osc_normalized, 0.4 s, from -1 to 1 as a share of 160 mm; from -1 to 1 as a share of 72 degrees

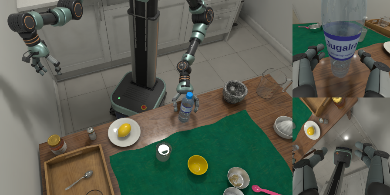R 661 -100 1075, 6 21 -98, 14 -97 -20, 70, tips 0 -44 145, 12 43 146, -12 43 146. L 437 496 846, 87 38 -31, 40 -92 -1, 85, tips 0 52 146, 12 -50 147, -12 -50 147. Camera 1119 576 1800, -55 -25 -79, -42 91 1

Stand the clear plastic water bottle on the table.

[0.000, 0.000, 0.000, 0.000, 0.000, 0.000, -0.11, 0.000, 0.000, 0.000, 0.000, 0.000, 0.000, 0.000, 0.000, 0.000, -0.054, -0.022, -0.012, 0.000, 0.000, 0.000, -0.36, 0.000, -0.007, 0.001, 0.000, 0.007, 0.002, 0.000, 0.002, 0.001]
